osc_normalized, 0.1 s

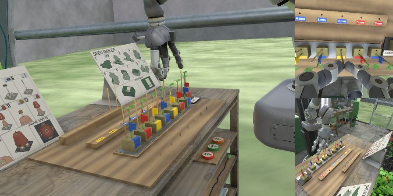R 597 -154 190, 2 -10 -99, 17 -98 11, 0, tips 0 -12 176, 30 105 171, 0 11 179, -30 106 170. Camera -17 679 381, 62 -74 -26, -78 -62 -8

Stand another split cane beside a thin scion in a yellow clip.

[-0.008, -0.005, -0.005, 0.000, 0.000, 0.000, 1.00, 0.000, 0.000, 0.000, 0.000, 0.000, 0.000, 0.000, 0.000, 0.000, 0.000, 0.000, 0.000]
